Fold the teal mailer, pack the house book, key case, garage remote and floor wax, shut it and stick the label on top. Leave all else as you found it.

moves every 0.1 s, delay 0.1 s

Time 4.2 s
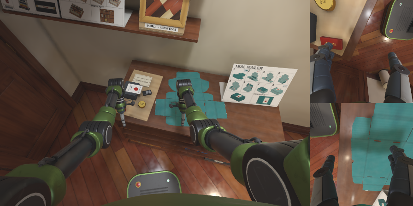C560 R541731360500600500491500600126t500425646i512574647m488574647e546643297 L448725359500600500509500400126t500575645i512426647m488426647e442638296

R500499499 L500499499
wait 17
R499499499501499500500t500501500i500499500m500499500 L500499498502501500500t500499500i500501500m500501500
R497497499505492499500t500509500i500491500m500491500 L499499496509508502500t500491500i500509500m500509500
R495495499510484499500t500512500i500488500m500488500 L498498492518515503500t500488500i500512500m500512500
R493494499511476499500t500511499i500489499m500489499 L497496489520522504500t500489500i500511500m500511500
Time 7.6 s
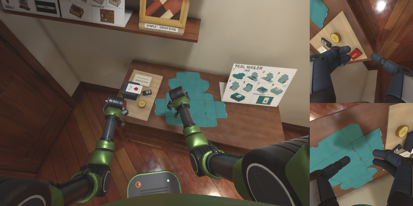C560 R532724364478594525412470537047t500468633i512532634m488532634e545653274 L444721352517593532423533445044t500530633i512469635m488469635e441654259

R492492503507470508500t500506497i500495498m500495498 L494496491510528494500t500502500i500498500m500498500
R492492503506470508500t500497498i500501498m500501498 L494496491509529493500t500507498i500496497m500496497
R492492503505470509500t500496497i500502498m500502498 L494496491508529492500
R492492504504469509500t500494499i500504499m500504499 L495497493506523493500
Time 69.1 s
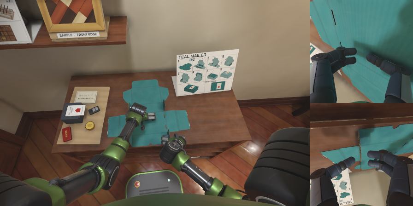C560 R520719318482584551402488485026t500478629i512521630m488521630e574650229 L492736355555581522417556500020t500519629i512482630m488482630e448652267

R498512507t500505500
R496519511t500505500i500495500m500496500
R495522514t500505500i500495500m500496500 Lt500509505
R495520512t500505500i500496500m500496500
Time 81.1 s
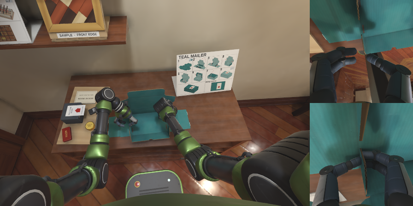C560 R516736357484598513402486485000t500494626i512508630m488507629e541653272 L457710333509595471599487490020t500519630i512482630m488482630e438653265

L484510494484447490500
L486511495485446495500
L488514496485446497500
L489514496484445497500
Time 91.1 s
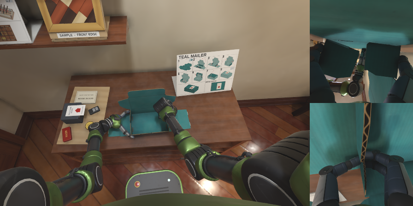C560 R517736358484598513402486485000t500493628i512507628m488506629e541653272 L463733346588546506493500600126t500593633i512412637m488401631e434654260

L499500500
L499500499
L499500499m500502501
L498501499t500496502i500504502
hold
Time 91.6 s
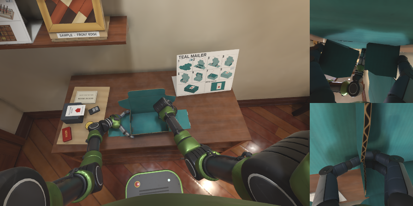C560 R516736357484598513402486485000t500493627i512507628m488506629e541653272 L462733346588547506493500600126t500593634i512412637m488402631e434654260

L498501499t500496503
L498500499i500503502m500501501
Lt500496503
Lt500495503i500504502m500502501
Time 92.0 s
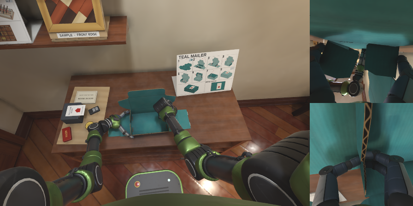C560 R516736357484598513402486485000t500493627i512507628m488506629e541653272 L462733346588547507493500600126t500592634i512414638m488403632e434654260

Lt500494504i500505503m500504503
Lt500493504i500506503m500505503
Lt500492504i500507503
Lt500491505i500508504m500506504
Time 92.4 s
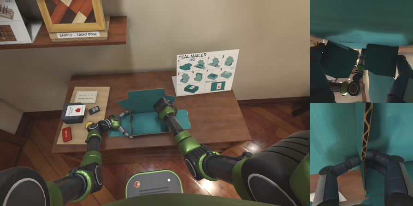C560 R517736357484598513402486485000t500493627i512507628m488506629e541653272 L461733346588547507493500600126t500590635i512415639m488403632e434654260

Lt500491505i500508504
Lt500491505i500509504
Lt500492505i500508506m500509508
Lm500510508
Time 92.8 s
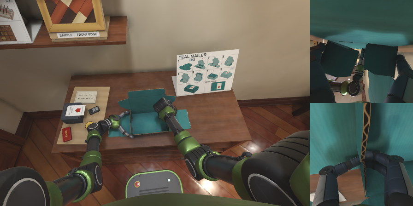C560 R517736357484598513402486485000t500493627i512507628m488506629e541653272 L461733346588547507493500600126t500589636i512415639m488404633e434654260

hold
Lm500509506
Lm500507505
Li500507505
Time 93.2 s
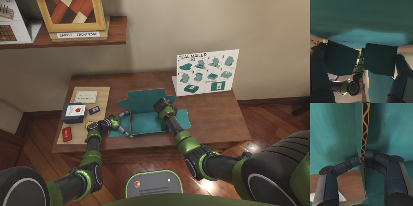C560 R517736357484598513402486485000t500493627i512507628m488506629e541653272 L461733346588546506493500600126t500589637i512415641m488406635e434654260

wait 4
R501504498
R501502498
R502501499
R503500499
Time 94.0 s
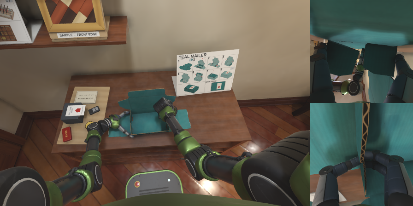C560 R517736357484598513402486485000t500493628i512507629m488506629e541653272 L461733346588547506493500600126t500588637i512415642m488406635e434654260

hold
hold
hold
hold
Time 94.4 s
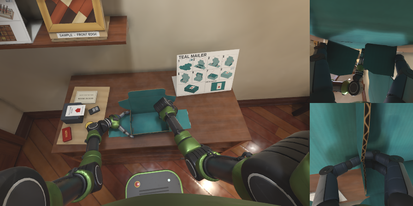C560 R517736357484598513402486485000t500493628i512507629m488506629e541653272 L461733346588547506493500600126t500588637i512415642m488406636e434654260

R500497499t500506498i500492495m500494497
R500494498t500500499i500499500m500499500
R500491499t500499500i500501500m500501500
R500489499t500498499i500502499m500503499
R500485499t500497500i500503499m500504500
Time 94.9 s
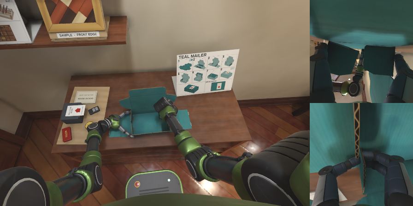C560 R517734357484598512402486485000t500491629i512509630m488507630e541653271 L461733345588547506493500600126t500586638i512417644m488407636e434654259

R501480499t500493499i500507499m500509500 Li500503502
R500471499t500483500i500517500m500517501
R503464500t500478500i500521501m500520501 Lm500504503
R515464500501500502500t500485501i500514501 Lm500503502
